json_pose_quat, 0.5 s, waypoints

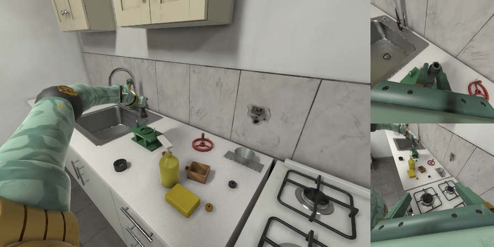R 377 -168 1317, 43 76 -49, 89 -28 35, 110. L 558 787 1103, 71 43 -55, 52 -85 1, 20. Base. Head 44 27. Camera 127 64 1418, 64 62 -46, 69 -72 0
{"right": {"position": [0.377, -0.168, 1.317], "rotation": [0.160, -0.638, -0.579, -0.481], "gripper": 0.110}, "left": {"position": [0.558, 0.787, 1.103], "rotation": [0.123, -0.848, -0.240, -0.456], "gripper": 0.020}, "base": [0.000, 0.000, 0.000], "head": [0.767, 0.477]}

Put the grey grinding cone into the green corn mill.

{"left": {"position": [0.558, 0.788, 1.070], "rotation": [0.141, -0.838, -0.274, -0.451], "gripper": 0.012}, "base": [0.000, -0.001, 0.000]}
